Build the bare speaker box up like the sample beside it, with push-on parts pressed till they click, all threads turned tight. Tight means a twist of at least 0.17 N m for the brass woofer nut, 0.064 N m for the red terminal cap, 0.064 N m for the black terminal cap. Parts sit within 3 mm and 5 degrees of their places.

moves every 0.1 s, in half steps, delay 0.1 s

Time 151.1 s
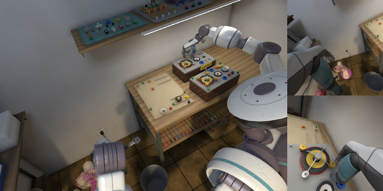C544 R566701565500600499406500534016t521533653i523584655m509554593e671661480 L440660326500600501569501427119t521514652i530370654m506370654e464677216

R479498505
hold
hold
hold
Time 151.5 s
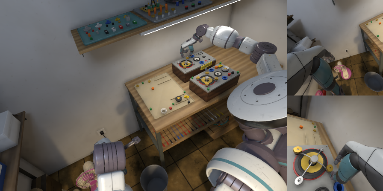C544 R563701567500600499406501534016t521533653i523584655m509554593e666661481 L440660325500600501569501427119t521514652i530370654m506370654e464677216

hold
R487500465e518494494
R481500435e535494487
R501498440e544498486
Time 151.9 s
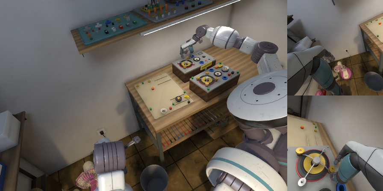C544 R562701562501600500406501534018t518530654i523584655m509554593e668660481 L440661326500600500569501427119t521514652i530370654m506370654e464677216

R528500470t504504499e538502488
R541504523t501501500e514506495
R530500562e477496509
R500506559
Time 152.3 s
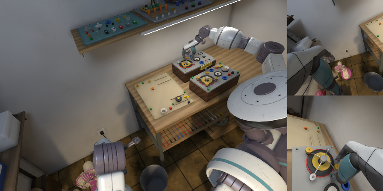C544 R566700560500600500406500534017t522533653i523586655m509554593e674660479 L440660325499600501569501427119t521514652i530370654m506370654e464677216

R472504530
R459496477
R470496441
R502498442
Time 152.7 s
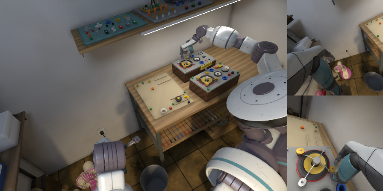C544 R561701562501600499406501534019t518529654i523584655m509554593e668660481 L440661326500600500569501427119t521514652i530370654m506370654e464677216

R529500472t504504499
R541502523t501502499
R530502559e482498506
R500504559t499500500e457492516
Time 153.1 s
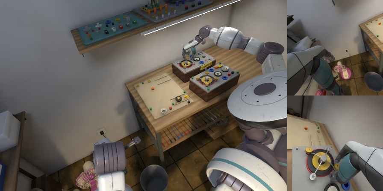C544 R566700560500600500406500534017t522533653i523587655m509554593e674661479 L440660325500600501569501427119t521514652i530370654m506370654e464677216

R472502530
R459500477
R470496441
R502498442t502501500
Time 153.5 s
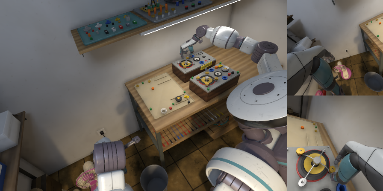C544 R561701562501600499406501534019t517530653i523584655m509554593e668660481 L440661326500600500569501427119t521514652i530370654m506370654e464677216

R529498472t504504500
R539500524
R530502559e482498506
R499504557e457492516
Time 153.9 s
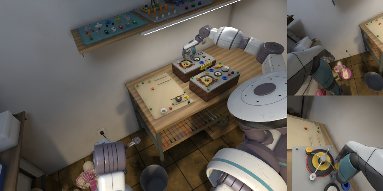C544 R566700560500600500406500534017t522533653i523587655m509554593e674661479 L440660325500600501569501427119t521514652i530370654m506370654e464677216

R472504530e459492512
R459502477
R470498441
R502498442t502501500
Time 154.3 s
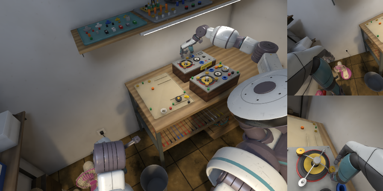C544 R562701562501600499406501534019t518530654i523584655m509554593e668660481 L440661326500600500569501427119t521514652i530370654m506370654e464677216

R529498472
R538500522
R529500558
R499502557e460496514
